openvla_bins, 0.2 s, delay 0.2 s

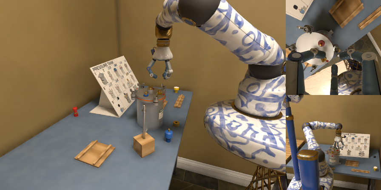R 92 -83 796, 0 93 36, 100 2 -6, 37, tips 0 -30 134, 22 12 132, -20 15 132. Base. Camera 453, 0 -93 -38

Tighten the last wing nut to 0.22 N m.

118 131 125 128 54 99 74 128 128 128 128 128 128 128 128 128 128 128 128
